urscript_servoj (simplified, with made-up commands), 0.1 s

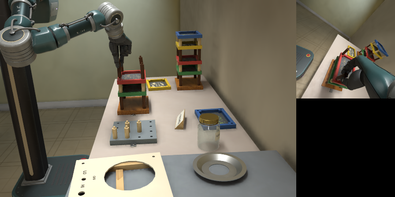R joints 1 57 -5 122 86 -78 -45, 377 -209 215, 0 0 -100, 25 97 0, 7, tips 15 35 124, 23 57 125, 7 58 125, -10 43 56, -22 41 51. Torso joints 670. Base. Camera 414 -1373 469, 6 94 -33, 100 -8 -4
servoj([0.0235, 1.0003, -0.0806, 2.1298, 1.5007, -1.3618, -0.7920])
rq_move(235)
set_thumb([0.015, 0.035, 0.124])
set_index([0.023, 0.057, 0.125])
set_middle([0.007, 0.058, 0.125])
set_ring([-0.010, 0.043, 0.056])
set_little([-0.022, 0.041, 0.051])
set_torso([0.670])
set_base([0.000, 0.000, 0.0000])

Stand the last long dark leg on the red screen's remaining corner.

servoj([0.0093, 0.9941, -0.0847, 2.1220, 1.4896, -1.3495, -0.8059])
rq_move(255)
set_thumb([0.016, 0.046, 0.121])
set_index([0.023, 0.051, 0.124])
set_middle([0.006, 0.052, 0.123])
set_little([-0.021, 0.041, 0.052])
